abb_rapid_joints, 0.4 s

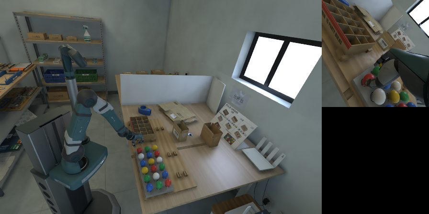R joints -59 14 140 -17 -2, 272 386 865, 7 8 -99, 49 87 10, 33, tips 15 13 125, 15 79 125, 6 44 74. Torso joints 559. Base. Camera 692 -426 1761, -27 82 -51, 93 37 10
MoveAbsJ [-59.4,13.8,140.0,-16.5,-1.7], vmax, fine, tool0;
g_MoveTo 32.9;
Set_thumb [14.9,13.4,124.6];
Set_index [15.0,79.0,125.3];
Set_middle [6.0,43.6,74.2];
Set_torso [559.3];
Set_base [0.0,0.0,0.0];

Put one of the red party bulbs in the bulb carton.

MoveAbsJ [-56.7,15.5,140.5,-18.9,-2.1], vmax, fine, tool0;
g_MoveTo 30.2;
Set_thumb [15.3,15.3,123.6];
Set_index [15.3,78.5,125.4];
Set_middle [6.1,44.0,74.0];
Set_base [-0.1,0.0,0.0];
